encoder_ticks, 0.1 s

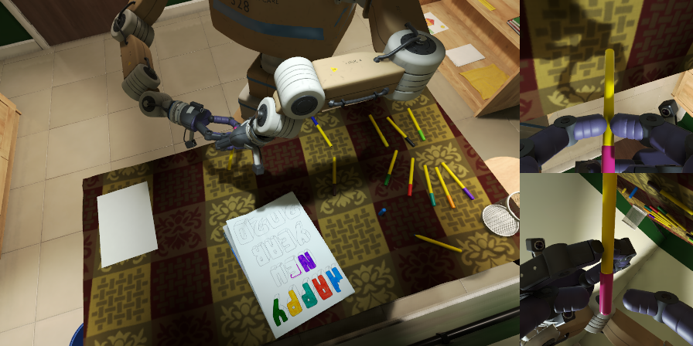R joints 65 14 -71 71 -27 34 -72, 445 113 164, -8 100 -4, -83 -8 -55, 25, tips 0 -21 130, 0 20 131. L joints 99 30 -88 82 -67 24 -78, 467 110 131, -1 -56 -83, 69 -60 40, 2, tips 0 11 131, 0 -7 133. Torso joints 380. Camera 753 387 734, -37 -27 -89, -48 88 -6
2788,2205,1240,2857,1744,2433,1223,25,0,-21,130,0,20,131,3175,2393,1051,2982,1281,2324,1163,2,0,11,131,0,-7,133,380

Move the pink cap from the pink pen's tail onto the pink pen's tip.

2785,2257,1255,2914,1733,2431,1237,25,0,-21,130,0,20,131,3175,2393,1051,2982,1281,2323,1163,1,0,4,126,0,3,126,380
